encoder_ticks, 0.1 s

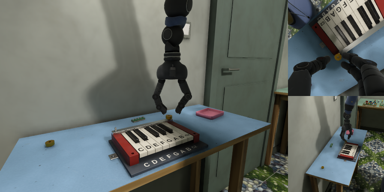R joints 146 31 122 126 14 11 152, 326 -725 888, 0 0 -100, 85 -52 0, 31, tips 0 -28 177, 15 26 178, -15 26 178. Torso joints 665. Base. Camera 608 -241 1047, -33 -92 -20, -94 34 -1
3709,2400,3438,3479,2211,2173,3781,31,0,-28,177,15,26,178,-15,26,178,665,0,0,2048

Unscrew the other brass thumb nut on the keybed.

3713,2403,3442,3476,2204,2176,3816,31,0,-28,177,15,27,178,-15,27,178,665,0,0,2048
